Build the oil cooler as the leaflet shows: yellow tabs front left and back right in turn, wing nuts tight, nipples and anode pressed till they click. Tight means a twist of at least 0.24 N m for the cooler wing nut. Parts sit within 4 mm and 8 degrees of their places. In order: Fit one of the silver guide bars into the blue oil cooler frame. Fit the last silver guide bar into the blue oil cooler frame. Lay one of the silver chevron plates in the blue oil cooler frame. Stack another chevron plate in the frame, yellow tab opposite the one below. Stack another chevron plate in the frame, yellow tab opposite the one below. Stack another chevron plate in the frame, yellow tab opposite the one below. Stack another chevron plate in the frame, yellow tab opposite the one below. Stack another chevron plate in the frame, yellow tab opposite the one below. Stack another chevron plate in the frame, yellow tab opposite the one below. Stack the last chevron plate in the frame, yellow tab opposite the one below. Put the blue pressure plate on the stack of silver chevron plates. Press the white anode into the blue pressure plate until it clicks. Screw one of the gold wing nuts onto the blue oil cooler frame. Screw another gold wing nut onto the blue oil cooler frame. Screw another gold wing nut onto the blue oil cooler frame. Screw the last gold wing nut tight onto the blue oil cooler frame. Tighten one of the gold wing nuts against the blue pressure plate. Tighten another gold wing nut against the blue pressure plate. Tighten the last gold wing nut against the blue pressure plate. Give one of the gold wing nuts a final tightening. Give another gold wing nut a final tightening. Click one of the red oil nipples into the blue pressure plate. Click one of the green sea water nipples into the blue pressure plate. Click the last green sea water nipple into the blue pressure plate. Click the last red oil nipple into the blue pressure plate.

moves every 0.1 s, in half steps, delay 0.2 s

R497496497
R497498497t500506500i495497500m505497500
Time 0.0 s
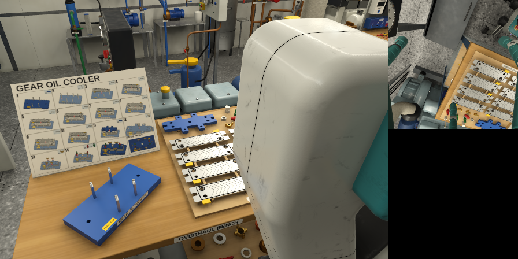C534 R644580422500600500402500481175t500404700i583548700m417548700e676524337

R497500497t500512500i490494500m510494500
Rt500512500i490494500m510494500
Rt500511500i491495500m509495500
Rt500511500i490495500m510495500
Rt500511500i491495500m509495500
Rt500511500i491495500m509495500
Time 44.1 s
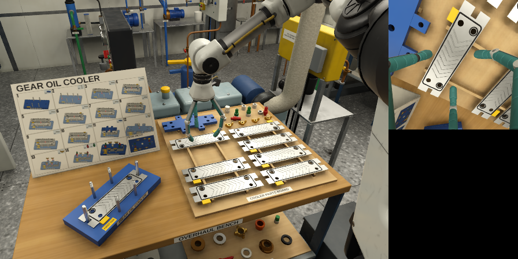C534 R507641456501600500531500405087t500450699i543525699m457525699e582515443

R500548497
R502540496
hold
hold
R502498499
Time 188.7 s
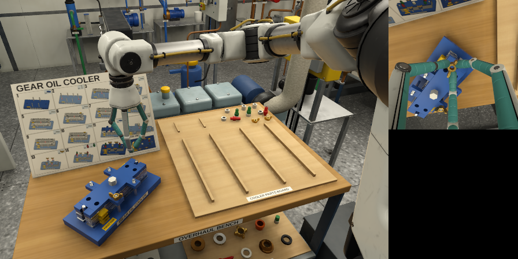C534 R452625413500600499595499469011t500487699i508505699m488506699e544554437

R454528460501456502500
R481528482501476502500
R495518494
hold
hold
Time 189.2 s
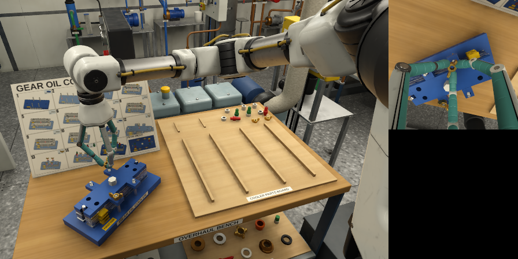C534 R438630403501600500599499511011t500487699i508505699m488506699e527561427

R503496497
hold
R504498499
R506500500
R507502502
R506504500
R504506499
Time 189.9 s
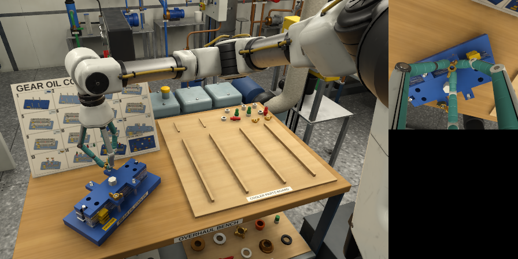C534 R438631403500600500599500512011t500487699i508505699m488506699e527562427

R503508497t499510497i488491495m513491494
R502508496
R502508496
R502506496500526500500
R502502496500572500500
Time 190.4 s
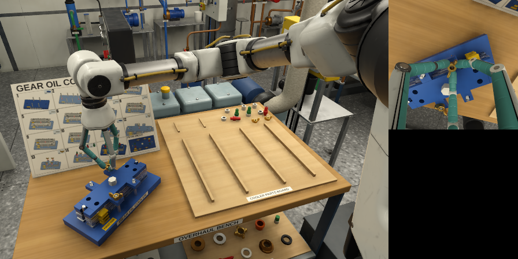C534 R439633403500600500599500512011t500486699i509504699m489506699e528562427

R503500495500612500500
R503500495500632500500t499511497i487495495m511489495
R503500495500638500500
R502500493500638500500
R502500493500640500500
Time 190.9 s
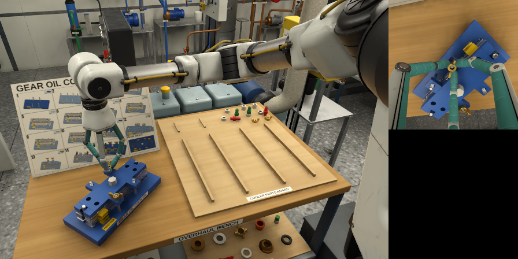C534 R439634403500600500594500467011t500486699i510503699m490507698e528565426

R502500493500640500500
R500500494500640500500
R500500494500638500500
R499500496500638500500t499510496i487496495m510489495
R499500496500640500500
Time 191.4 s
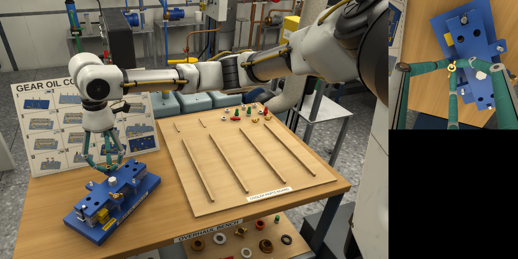C534 R439634402499600500505500400011t500486699i509503699m490506699e529572422

R499500496500640500500e496528477
R499500496500640500500e497518484
R499500498500638500500e496502495
R499500498500638500500e498502494
R500500500500638500500e498496501
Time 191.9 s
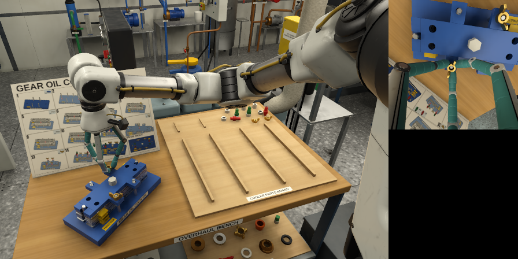C534 R438634402499600500414500448011t500486699i508504698m488505699e528578417

R500500500500640500500e499500498
R500500500500640500500t499511497i489496496e500500500
R503500500500640500500e501498502
R503500500500638500500e502502499
R503500500500638500500e503498503
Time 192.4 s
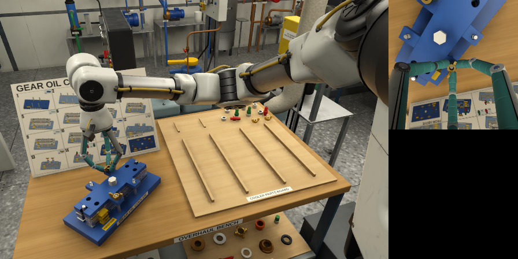C534 R438634403500600501414500551011t500486699i508504698m488505699e527578416

R504500499500638500500e503502500
R504500499500638500500e504498505
R504500499500638500500
R506500498500640500500e503524482
R505500496500614500500
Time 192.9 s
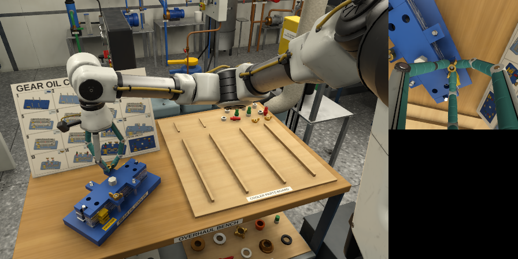C534 R438634403501600500493500600011t500486699i508504698m488505699e527578416

R505500496501568502500
hold
hold
hold
R502478496t499508498i491496497m508492497
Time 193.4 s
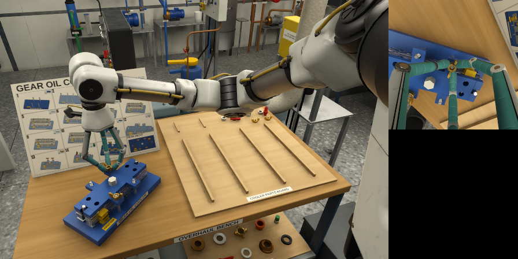C534 R438634403500600500569500572011t500487699i509505699m489506699e527582413

R502458496500492497500t500503499i497499499m503497499
R502452496500450500500t500499500i500500499m499500500e491460529
R500462494500404500500t500498500i501501500m498501500e498426558
R505484496500372500500t500494501i508504501m495504501e506418564
R503494497500362500500e505432549
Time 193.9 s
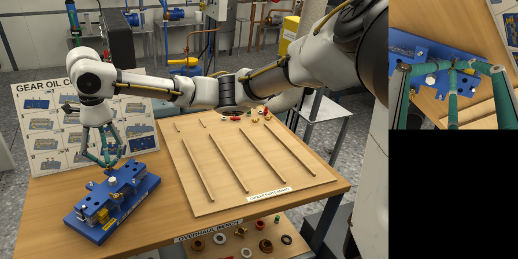C534 R438630403500600500563500578007t500489698i506504698m491504698e526580414

R503498497499360498500i505503501m497502501
R503498495500358500500
R503498495500358500500t500499500m499501500
R502496496498358501500
R503496495499360498500
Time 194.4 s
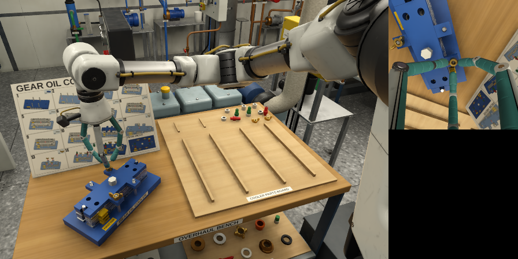C534 R438628403501600501465499594022t500483699i515509699m485508700e527567424

R502496496499360498500
R502498493500358500500
R500498494500358500500
R502498496500358500500e501474513
R502496496500358500500
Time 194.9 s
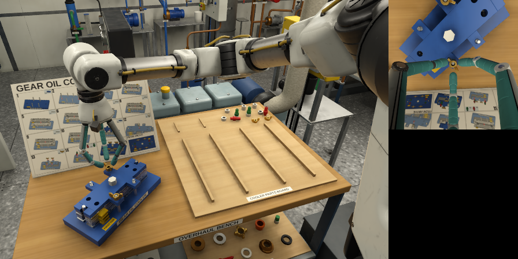C534 R438628402500600501403500522023t500482699i515509699m485509699e527562427

R502496496500358500500
R503496495500360500500
R503498495500360500500
R502496496500358500500
R500496494500358500500
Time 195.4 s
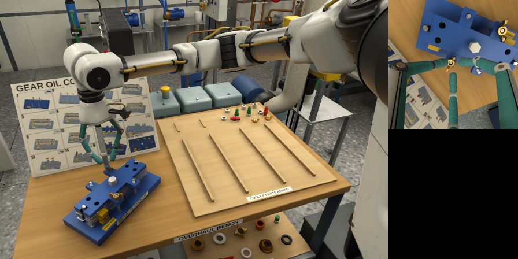C534 R438628401499600500445500417023t500482699i515509699m485509699e527557429

R502498493500358500500
R502496493500358500500
R503498495500364500500
R502500496500388500500
R502506499500420500500e497490503
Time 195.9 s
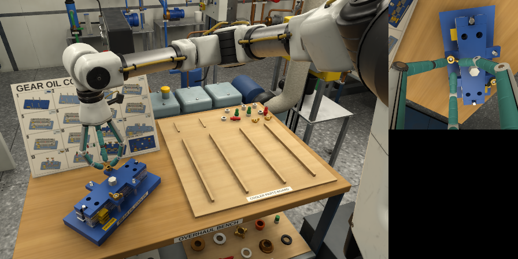C534 R438628401500600499549499413023t500482699i515509699m485509699e526554430

R502516499500454500500
R502524499500488500500
R499520498501542502500
R496510498501594502500
R493502498501628502500
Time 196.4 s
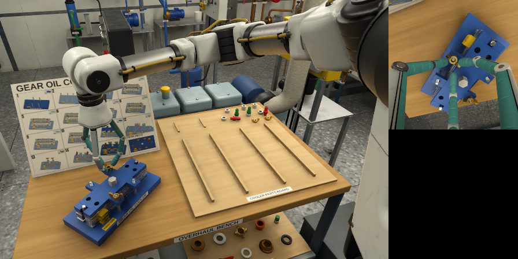C534 R438631401501600499588499453023t500482699i515509699m485509699e525553430

R493498501500638500500
R495498504500640500500
R497498505500640500500t500500501
R498498507500640500500e502512496
R501498507500640500500
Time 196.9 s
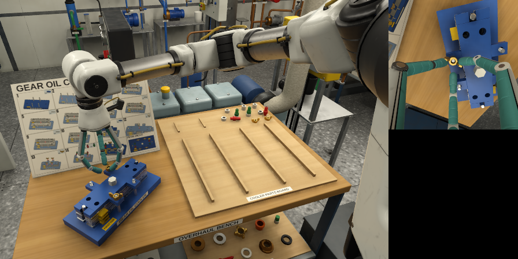C534 R437632401500600499520500402024t500482699i517508700m485509699e525557428

R504498507500640500500
R505500506500640500500i498501499
R507500505500640500500
R508498503500640500500
R510498502500642500500t500500499
